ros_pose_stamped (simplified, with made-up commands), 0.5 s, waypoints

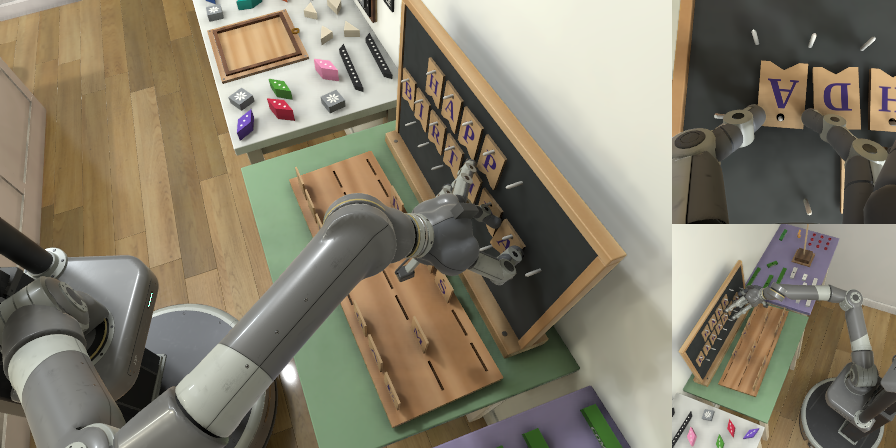R 837 92 244, 79 27 -55, -32 95 0, 38, tips 0 -32 176, 30 124 157, 0 29 178, -30 125 157. Base. Camera 630 -249 851, -7 53 -85, 100 0 -8
pose: {position: {x: 0.8372, y: 0.0922, z: 0.2443}, orientation: {x: -0.144, y: 0.867, z: 0.079, w: 0.469}}
gripper: {position: 0.0380}
thumb: {thumb_x: 0.0000, thumb_y: -0.0320, thumb_z: 0.1758}
index: {index_x: 0.0303, index_y: 0.1243, index_z: 0.1573}
middle: {middle_x: 0.0000, middle_y: 0.0293, middle_z: 0.1779}
ring: {ring_x: -0.0303, ring_y: 0.1246, ring_z: 0.1569}
base: {forward: 0.0000, left: 0.0000, turn_left: 0.000}

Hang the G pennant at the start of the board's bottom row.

pose: {position: {x: 0.8004, y: 0.0856, z: 0.2411}, orientation: {x: -0.145, y: 0.869, z: 0.077, w: 0.467}}
gripper: {position: 0.0382}
thumb: {thumb_x: 0.0000, thumb_y: -0.0318, thumb_z: 0.1758}
index: {index_x: 0.0303, index_y: 0.1249, index_z: 0.1573}
middle: {middle_x: 0.0000, middle_y: 0.0295, middle_z: 0.1778}
ring: {ring_x: -0.0303, ring_y: 0.1249, ring_z: 0.1574}
base: {forward: -0.0001, left: 0.0000, turn_left: 0.000}
